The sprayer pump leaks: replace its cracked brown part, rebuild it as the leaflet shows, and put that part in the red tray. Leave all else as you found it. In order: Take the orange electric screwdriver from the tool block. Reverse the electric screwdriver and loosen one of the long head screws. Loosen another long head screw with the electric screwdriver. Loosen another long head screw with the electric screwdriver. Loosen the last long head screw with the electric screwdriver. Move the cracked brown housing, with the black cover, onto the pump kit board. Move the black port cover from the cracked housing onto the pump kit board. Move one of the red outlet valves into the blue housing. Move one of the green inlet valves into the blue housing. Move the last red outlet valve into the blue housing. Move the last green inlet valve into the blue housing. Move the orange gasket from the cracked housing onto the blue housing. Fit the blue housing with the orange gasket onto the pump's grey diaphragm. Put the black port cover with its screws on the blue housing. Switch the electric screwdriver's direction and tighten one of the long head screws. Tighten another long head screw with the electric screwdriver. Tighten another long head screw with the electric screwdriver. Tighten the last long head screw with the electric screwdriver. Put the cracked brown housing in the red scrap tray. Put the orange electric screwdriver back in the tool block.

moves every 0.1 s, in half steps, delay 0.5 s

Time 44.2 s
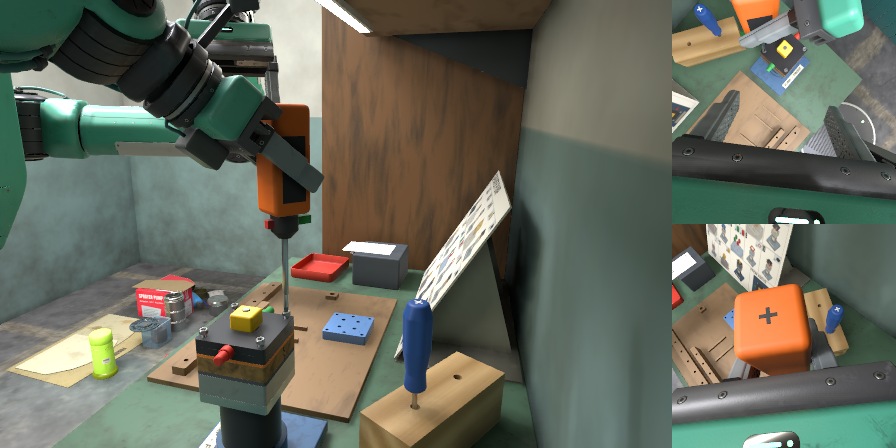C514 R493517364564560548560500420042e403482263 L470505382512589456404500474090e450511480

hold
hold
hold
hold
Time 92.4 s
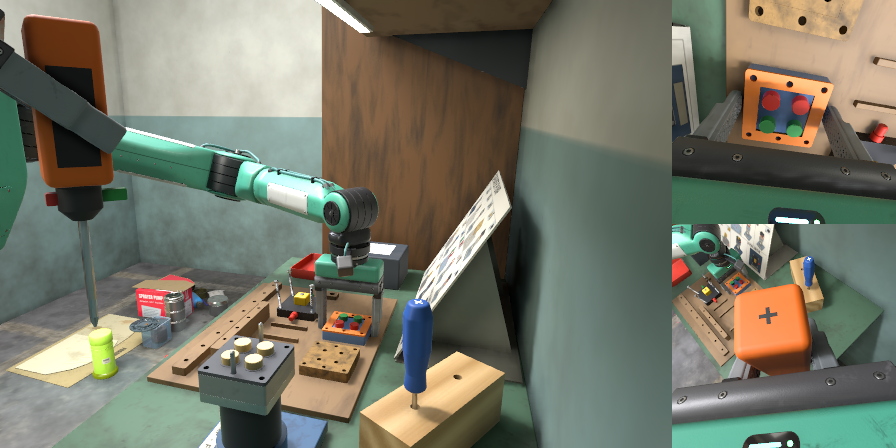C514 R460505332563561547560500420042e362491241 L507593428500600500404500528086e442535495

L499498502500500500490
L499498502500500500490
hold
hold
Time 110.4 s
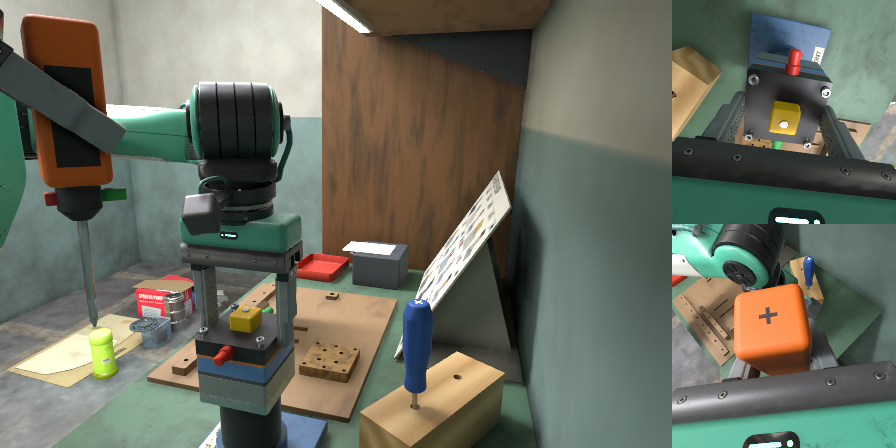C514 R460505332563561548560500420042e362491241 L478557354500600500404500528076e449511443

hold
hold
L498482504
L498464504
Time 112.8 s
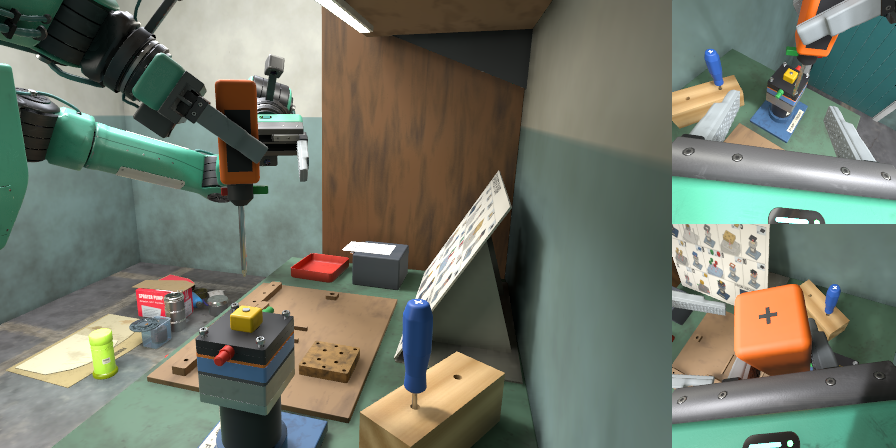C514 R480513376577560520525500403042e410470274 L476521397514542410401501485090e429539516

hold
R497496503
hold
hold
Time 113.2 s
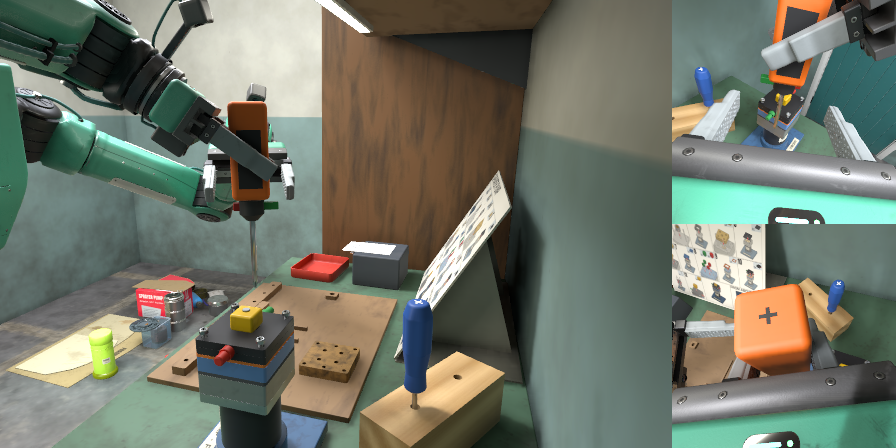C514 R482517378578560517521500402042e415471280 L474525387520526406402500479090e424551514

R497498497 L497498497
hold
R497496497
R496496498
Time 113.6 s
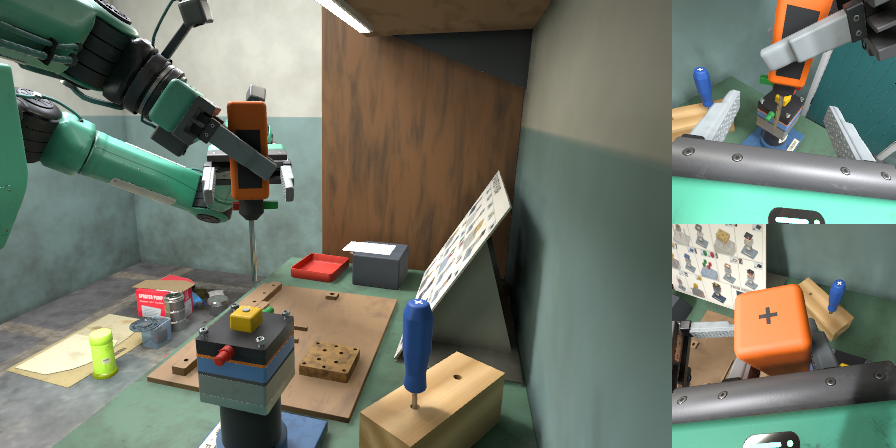C514 R482516378578560517521500402042e415471280 L474525387520526406402500479090e425552514

hold
hold
L497498479
L497500454
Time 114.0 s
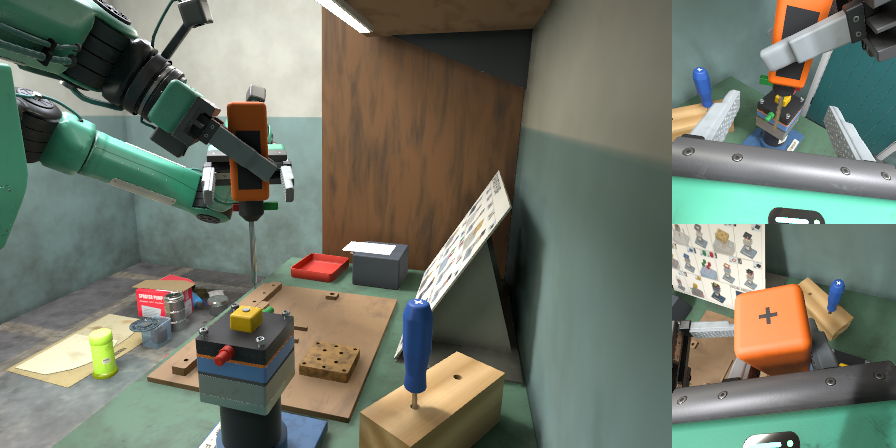C514 R482517378578560517521500402042e415472279 L474525387520526406402500479090e425552513

L500506438
L502510437
L497506454
L485502475
L476500489
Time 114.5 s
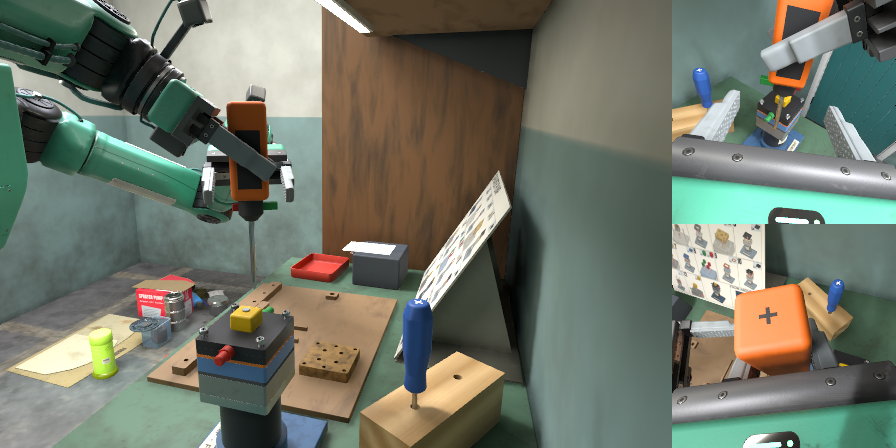C514 R482516378578560517521500402042e415472279 L474525385520526406402500479090e426552512

L474498495
hold
L493498501
L499496513
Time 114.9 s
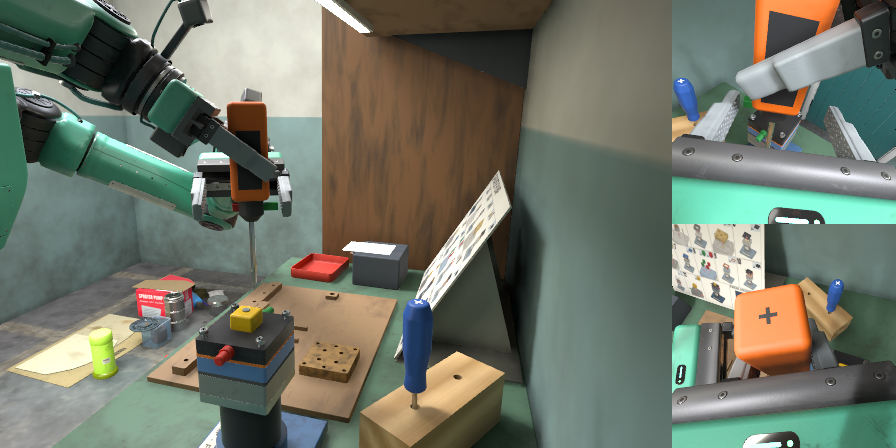C514 R482517377578560517521500402042e415472279 L474527373520526406402500480090e430553502

L503492528
L503486547
L498482558
L494484552
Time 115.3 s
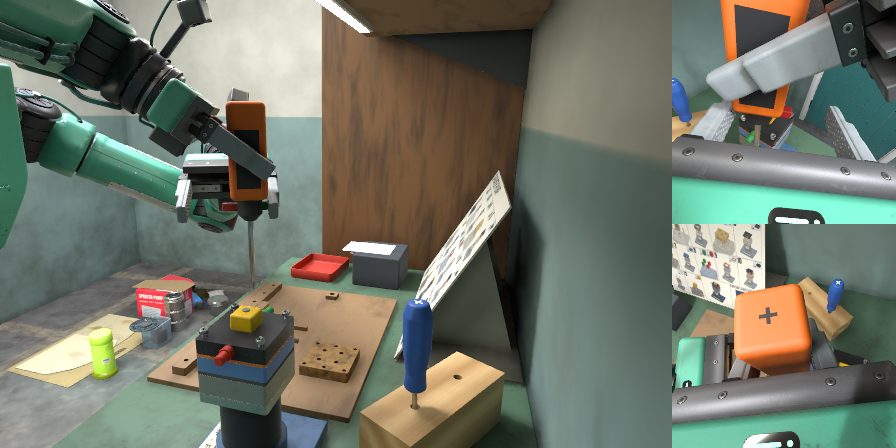C514 R482516377578560517521500402042e415471279 L471527372520526406402500479090e430554501

L495488535
L497492516
hold
L498498499
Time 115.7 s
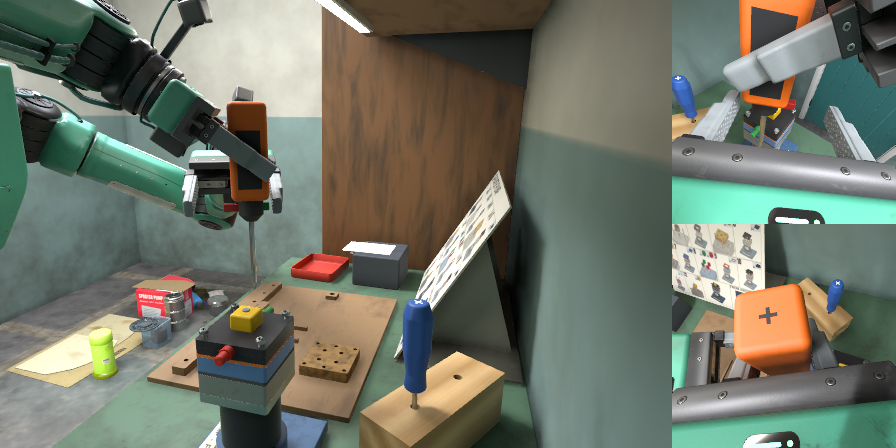C514 R482517377578560517521500402042e415472279 L471526377520526406402500479090e428553506

hold
R496494500500498500500
R493484497500492500500
R490470489500482500500 L496496500503500499500
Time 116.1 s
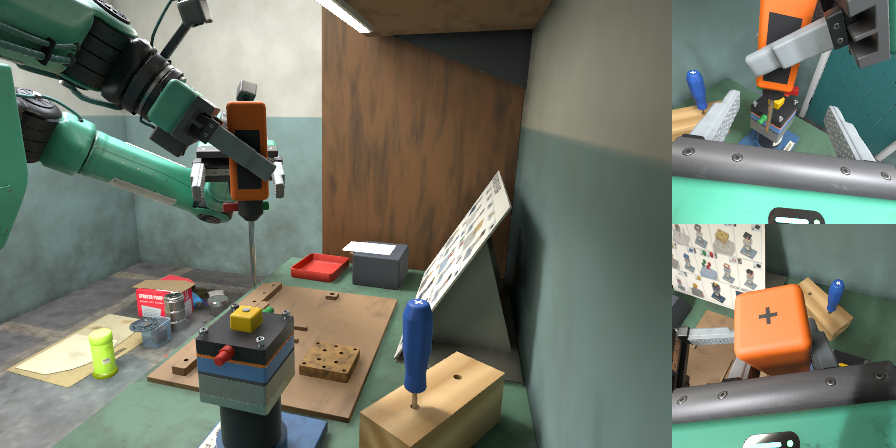C514 R482516377578560517521500402042e415472279 L471523385520526406402500479090e425551512

R484456477500470500500 L496490498511500501500
R479450469499460502500 L498482495523498504500
R480466458500456500500 L497472492538498508500
R485490456502458501500 L497464492550496512500
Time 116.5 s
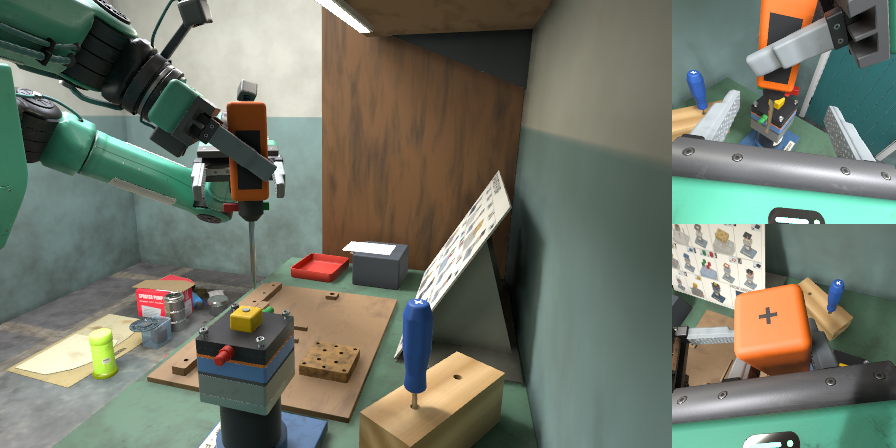C514 R482516377578560517521500402042e415472279 L471523385520526406402500479090e425551512

R490512469502472501500 L497458492556496512500
R494522489500486500500e488518483 L496452494558496513500
R496516500e499506497 L497448497555496514500
Re502500501 L495448498551494512500
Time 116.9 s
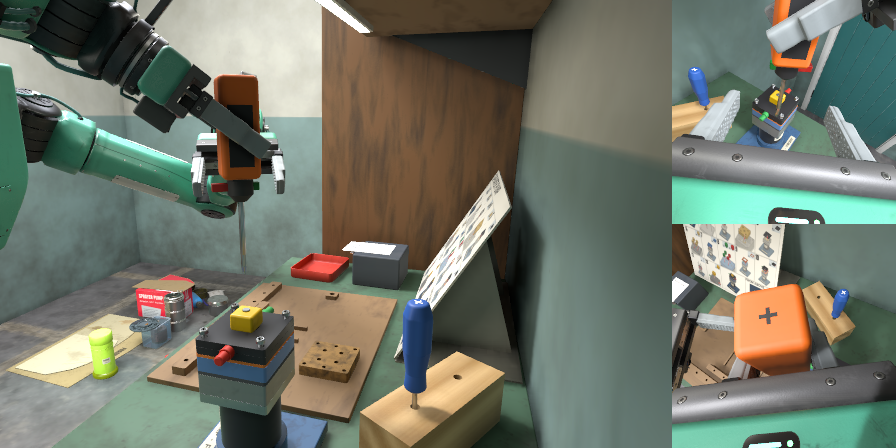C514 R479509373573561532541500409042e406472269 L471522385520534408402500479090e429547511

L492460498542496510500
L493476501530498507500
L497490503
L498496504504500500500
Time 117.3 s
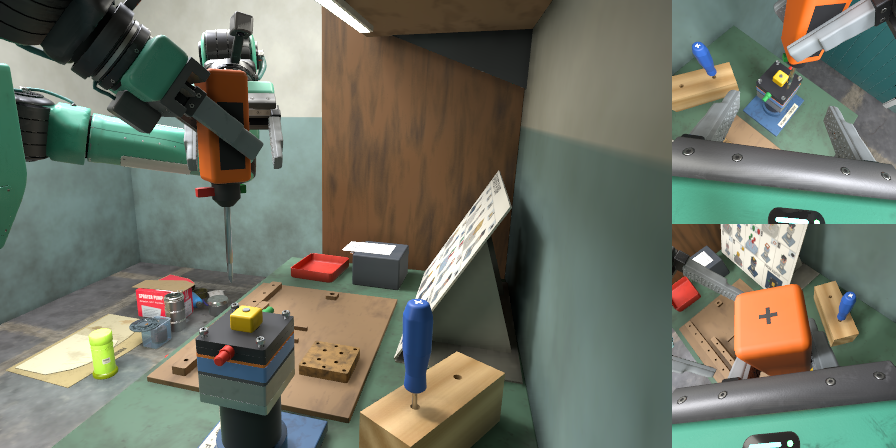C514 R478510367564560548560500420042e397478259 L471513383517569429403500477090e442522500

hold
hold
hold
hold
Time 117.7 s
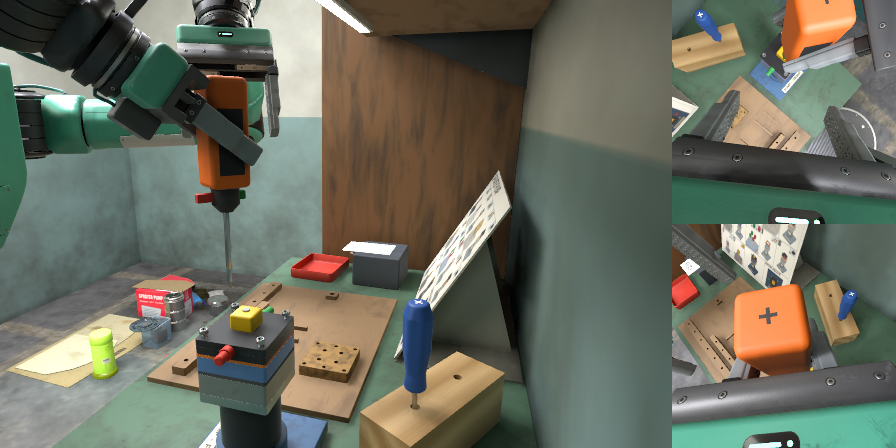C514 R477511367564560548560500420042e397478259 L470505382512588455403500474090e448503487

R498496504
R498496505 L498498504
hold
hold
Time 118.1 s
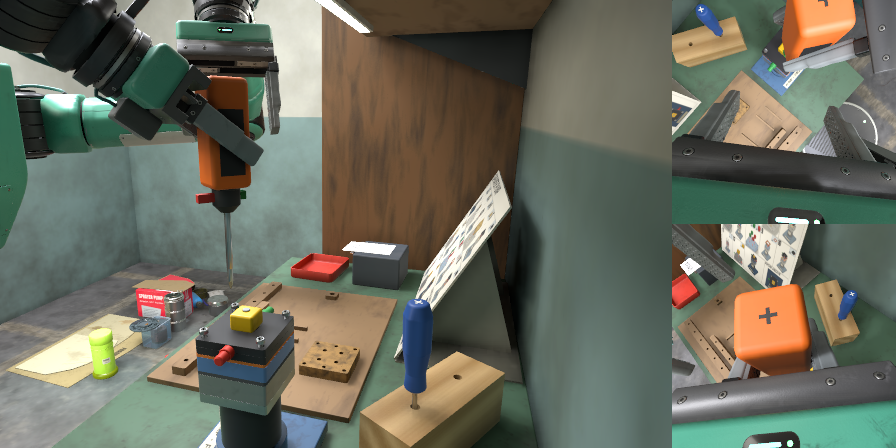C514 R477511367564560548560500420042e397478259 L470505382512589457403501474090e448502486

L497498503
hold
R498504504
R498518508
R498526510
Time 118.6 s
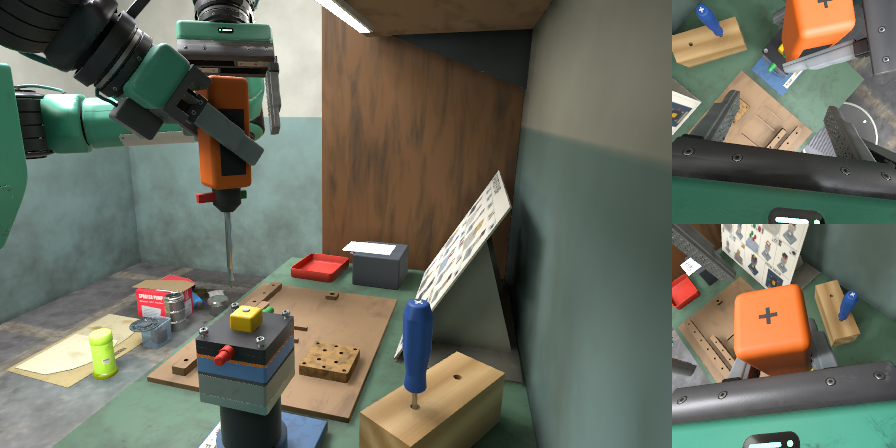C514 R477511367564560548560500420042e397478260 L470505383512589456403501474090e448502486

R498522508
R498516504
R498516504
R497512503
hold
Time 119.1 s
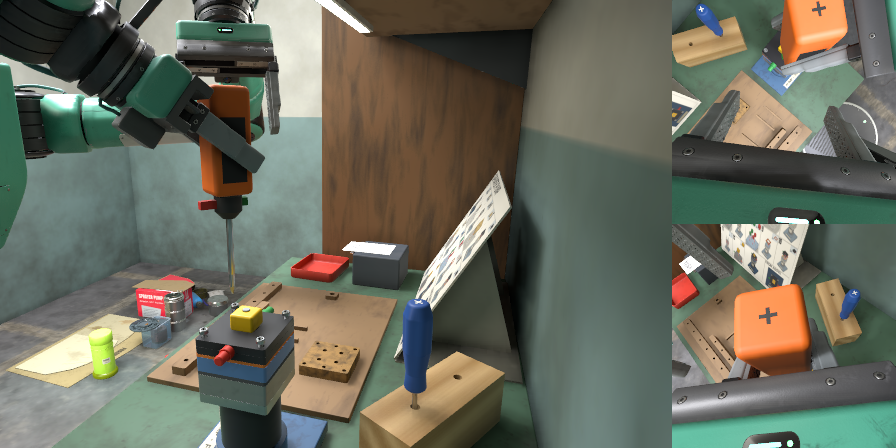C514 R478514368564560548560500420042e398478260 L470505383512589456403501474090e448502486

hold
R502512501501500503500
hold
hold
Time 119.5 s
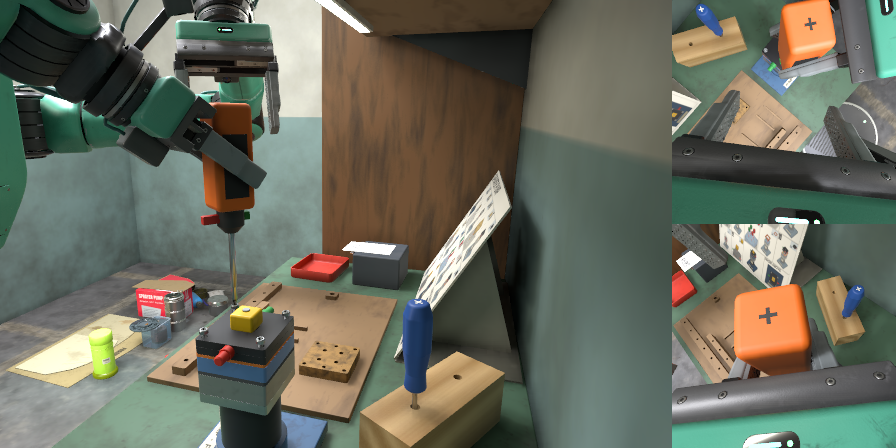C514 R478517369564560548560499420042e400480260 L469505383512589456403501474090e448502486

hold
hold
R499510502
hold
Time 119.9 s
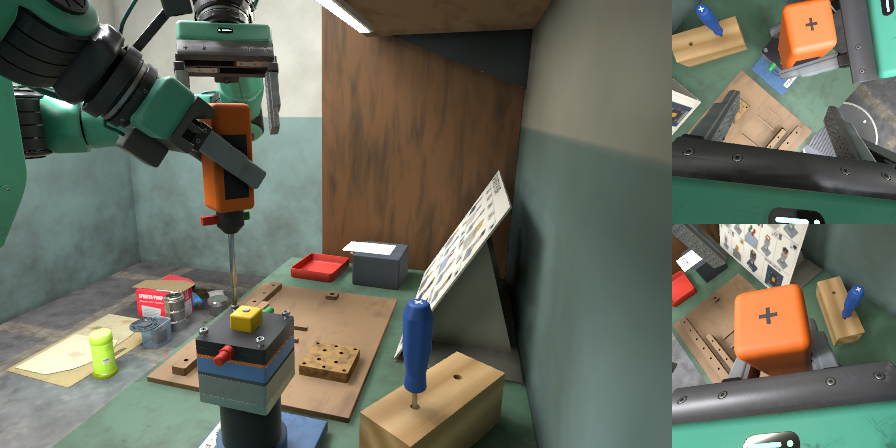C514 R478517369564560548560499420042e399481260 L470505383512589456403501474090e448502486

hold
hold
hold
R499510502
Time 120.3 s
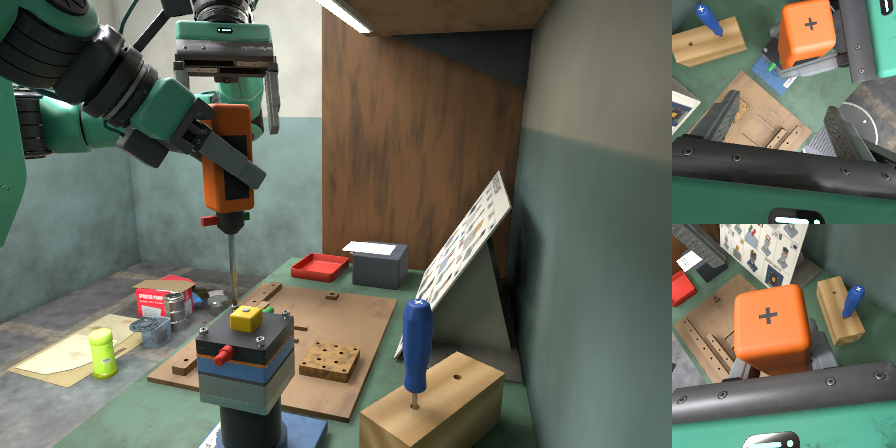C514 R478517369564560548560500420042e399481260 L470505383512589456403501474090e448502486

hold
R499510502
hold
hold
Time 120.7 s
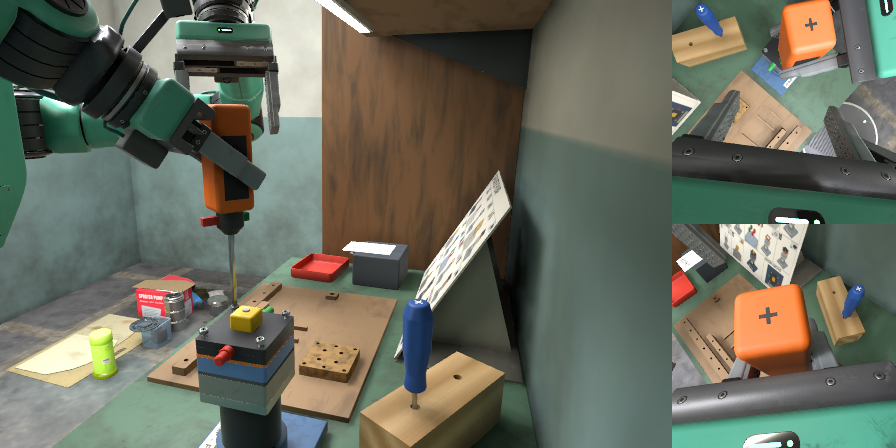C514 R478517369564560548560500420042e399481260 L470505383512589456403501474090e448502486

R501512503
hold
R499510502
hold
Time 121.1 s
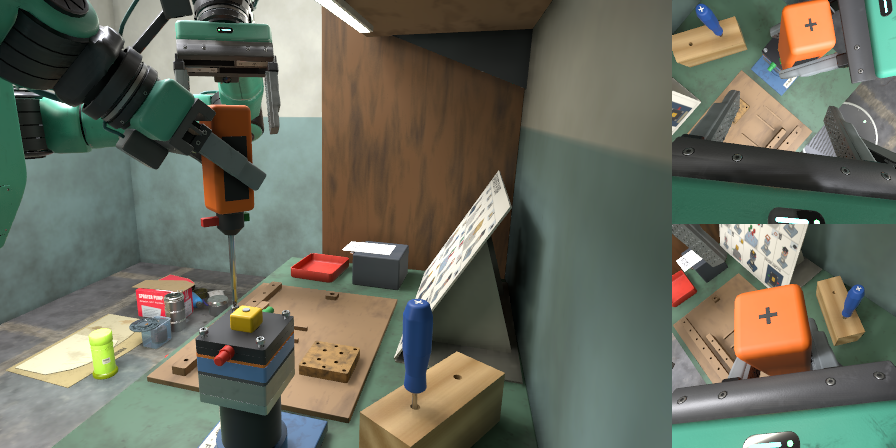C514 R478517369564560548560500420042e399481260 L470505383512589456403501474090e448502486

hold
hold
R499510502
hold
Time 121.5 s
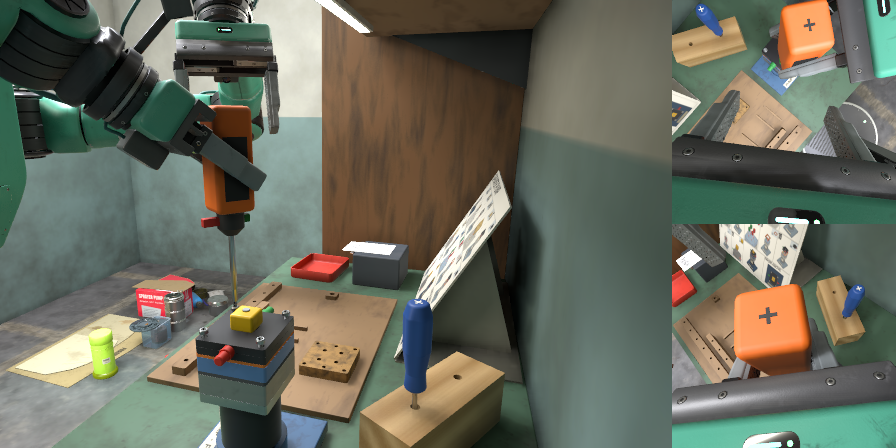C514 R478518369564560548560500420042e400481260 L470505383512589456403501474090e448502486

R499510502
hold
R500512504
hold
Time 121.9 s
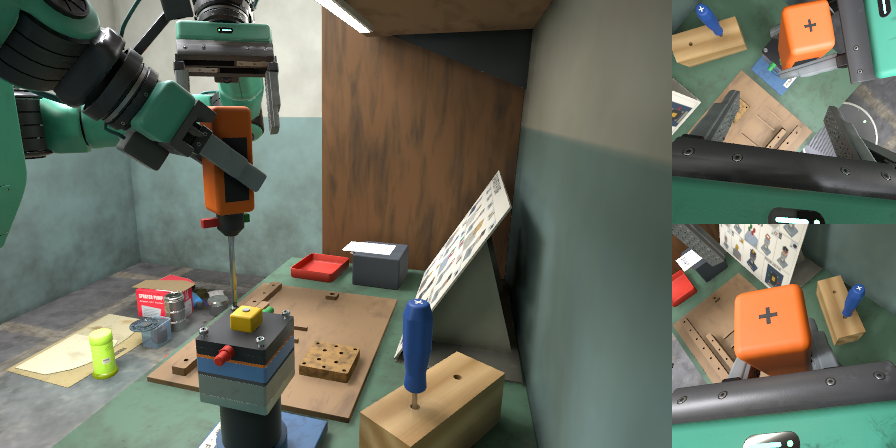C514 R478518369564560548560500420042e400481260 L470505383512589456403501474090e448502486

R499510502
L499500502
hold
R499510502
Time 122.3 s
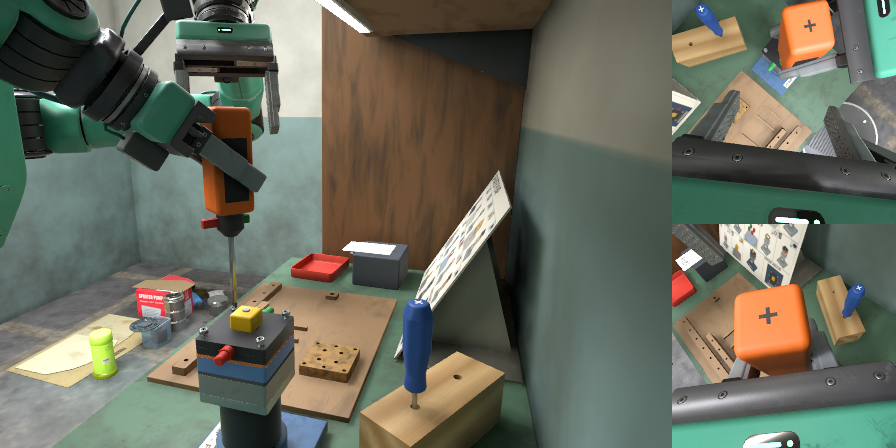C514 R478518369564560548560500420042e400481260 L470505383512589456403501474090e448502486

hold
hold
hold
hold
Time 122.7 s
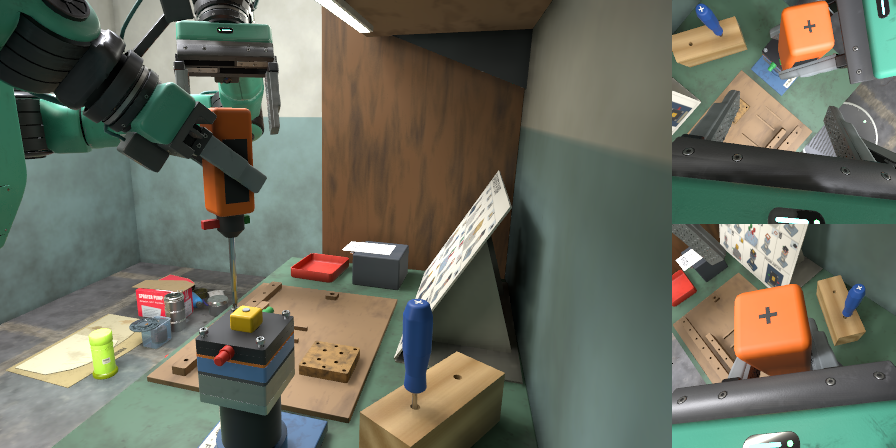C514 R478518369564560548560500420042e400481260 L470505383512589456403501474090e448502486

R499512502
hold
hold
hold
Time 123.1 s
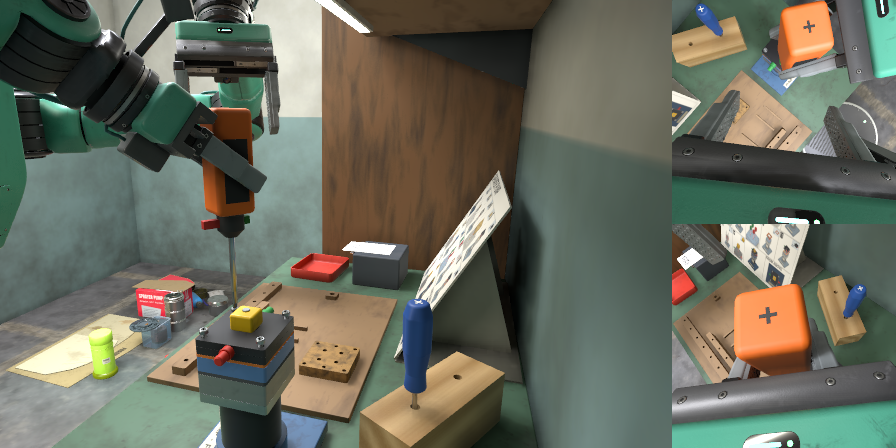C514 R478518369563560549561500421042e400481260 L470505383512589456403501474090e448502486

R500496500
R501482498
R501464494
R504446486
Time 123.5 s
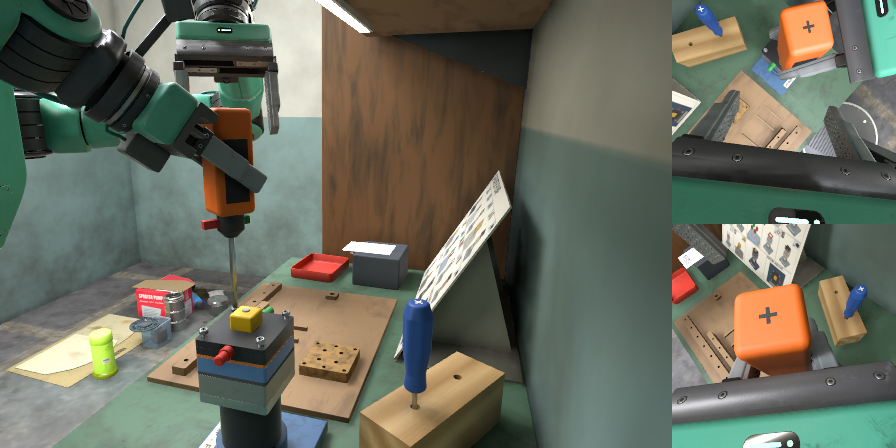C514 R478518369563560549562499421042e400481260 L470505383512589456403501474090e448502486

R512436464
R519466443
R536488431
R540504431e480518482
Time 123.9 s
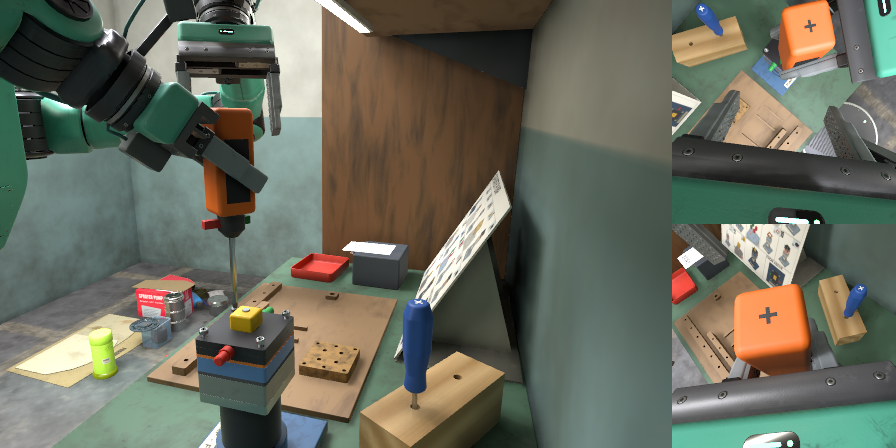C514 R478518369563561549561500421042e399481260 L470505383512589456403500474090e448502486

R528516449e486516487
R513518471e493512492
R503510488e499508497
R498500499
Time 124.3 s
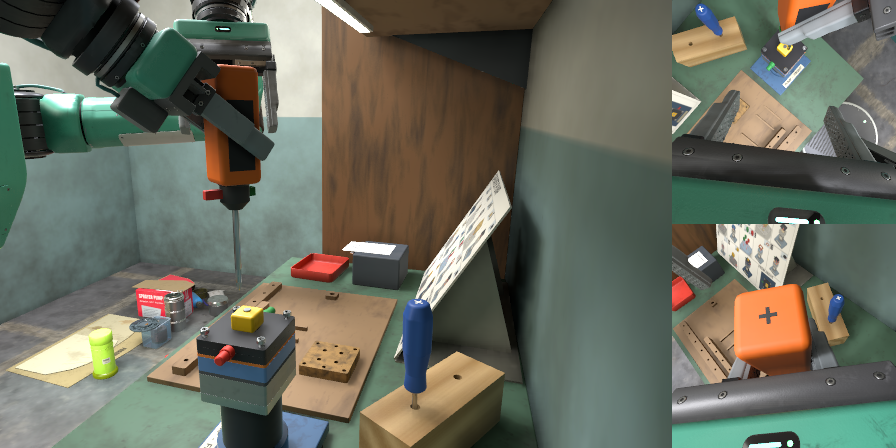C514 R482509359564560548560500420042e395480257 L469505383513589456403501474090e448502486

hold
hold
hold
hold
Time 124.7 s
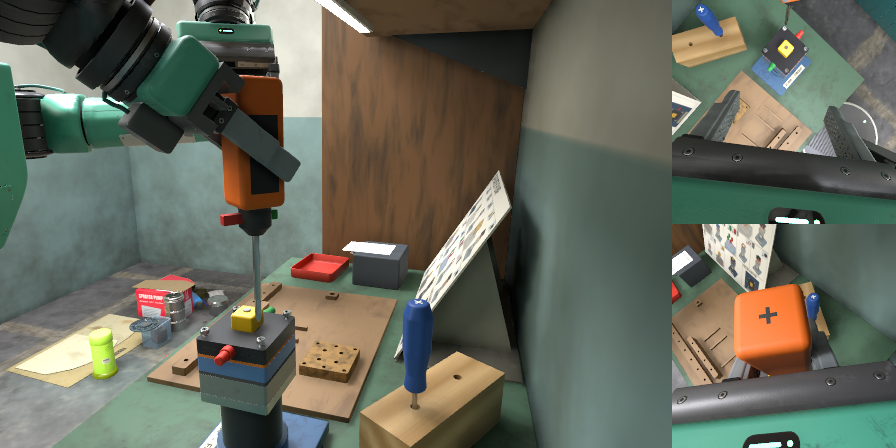C514 R488512349564560548560500420042e391483254 L470505382512589456403501474090e448502486

R496496505
hold
R498496504
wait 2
R497508503
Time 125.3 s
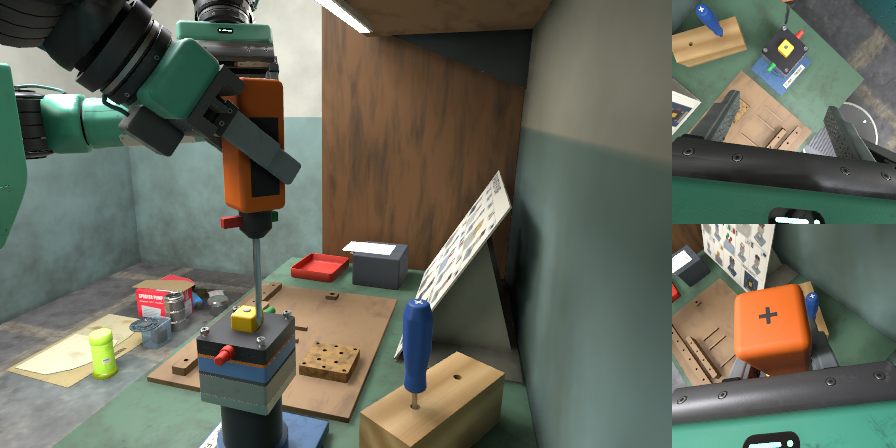C514 R488512349564560548560500420042e391484253 L470505383512589456403501474090e448502486

R497518503
R499520502
R499514502
R497512503
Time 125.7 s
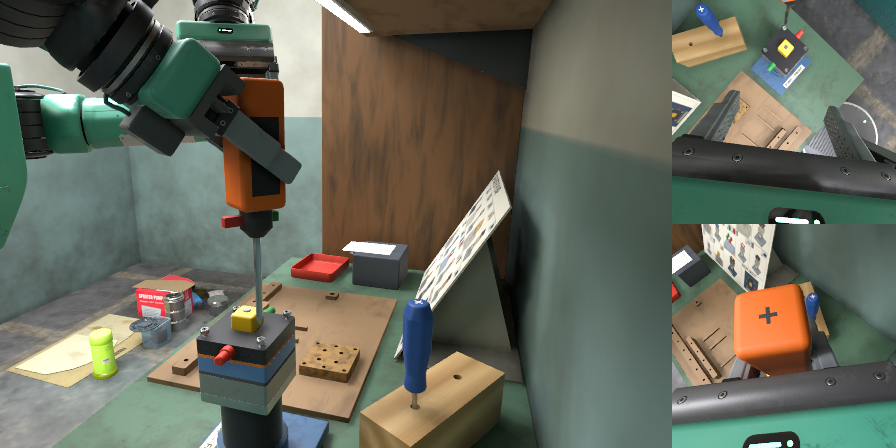C514 R488512349564560548560500420042e391484254 L470505383512589456403501474090e448502486

R498512504
R498514504
hold
hold
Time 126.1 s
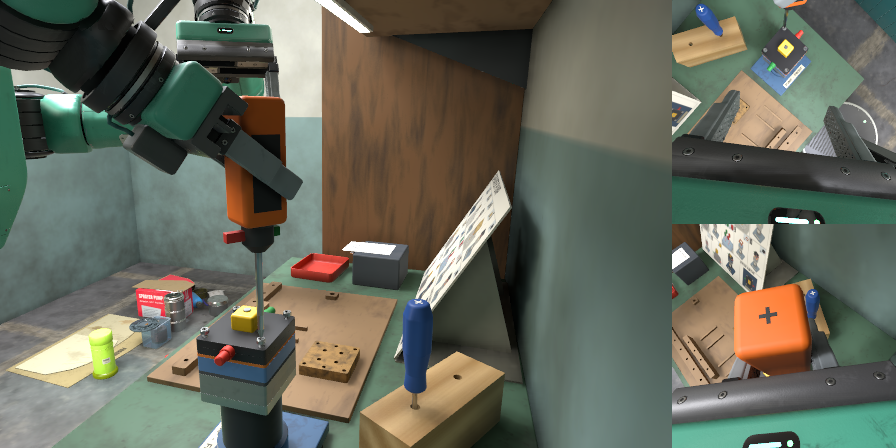C514 R489516349564560548560500420042e391485253 L470505383512589456403501474090e448502486

hold
hold
hold
hold
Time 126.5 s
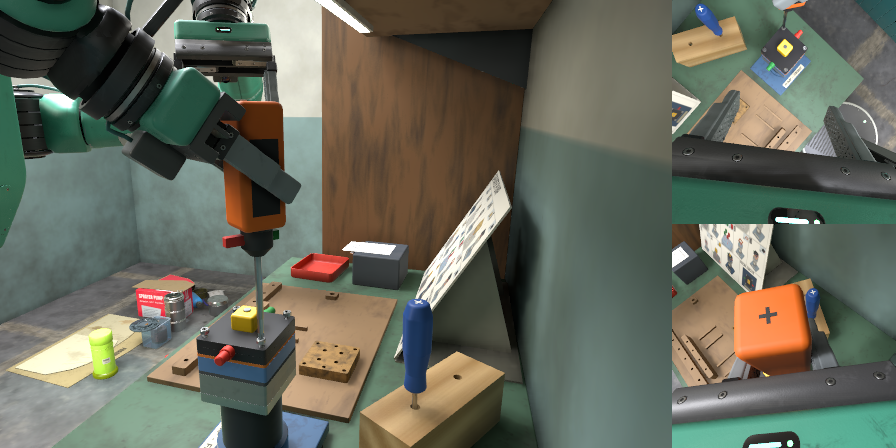C514 R488517349565559548560499420042e392486253 L469505383512589456403501474090e448502486

hold
R499510502
hold
R499512502
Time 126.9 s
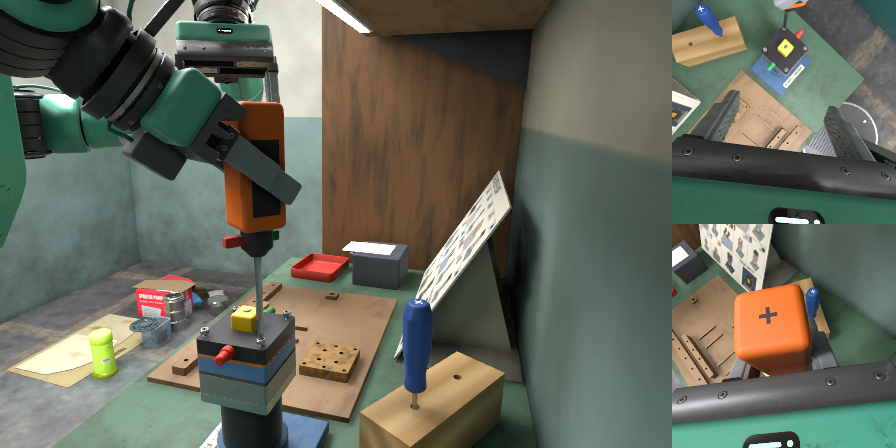C514 R488517349564560548560500420042e392486253 L470505383512589456403501474090e448502486

hold
hold
hold
hold
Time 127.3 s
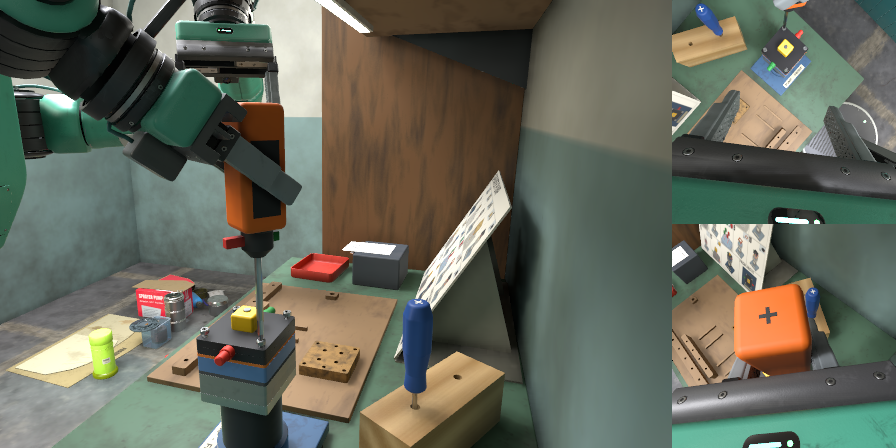C514 R488517349564560548560500420042e392486253 L470505383512589456403501474090e448502486

R500512504
hold
hold
hold
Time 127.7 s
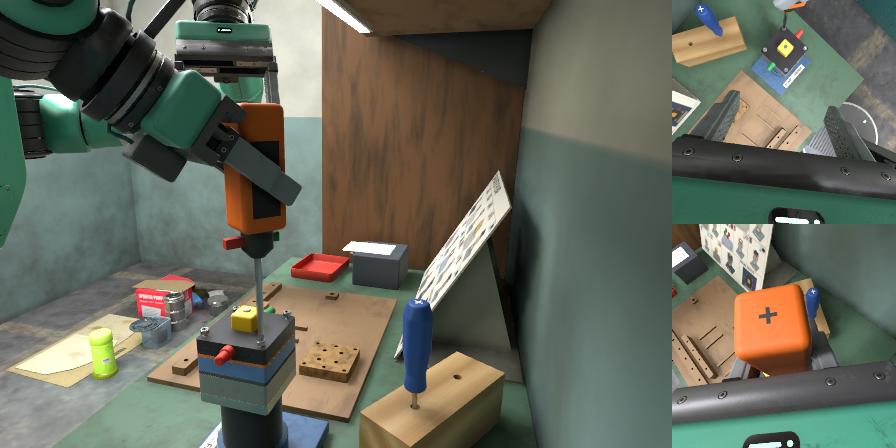C514 R488517349564560548560500420042e391486253 L470505383512589456403501474090e448502486

hold
hold
hold
R499512502
